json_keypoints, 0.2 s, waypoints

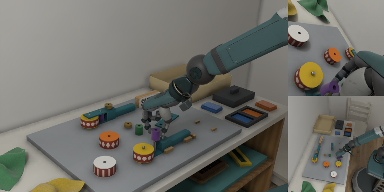R 436 226 914, 5 -8 -100, 80 60 0, 10, tips 15 29 124, 15 64 125, 6 44 63. Camera -310 691 1400, 80 -45 -40, -47 -88 4
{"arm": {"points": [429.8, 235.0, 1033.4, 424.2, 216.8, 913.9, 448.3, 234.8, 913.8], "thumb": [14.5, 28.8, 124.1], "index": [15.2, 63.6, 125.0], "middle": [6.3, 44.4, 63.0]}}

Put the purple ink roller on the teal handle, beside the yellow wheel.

{"arm": {"points": [430.7, 235.7, 1028.2, 429.1, 220.4, 908.8, 445.2, 232.3, 908.8], "thumb": [15.2, 38.8, 121.0], "index": [16.4, 54.0, 122.2], "middle": [6.3, 44.4, 62.9]}}
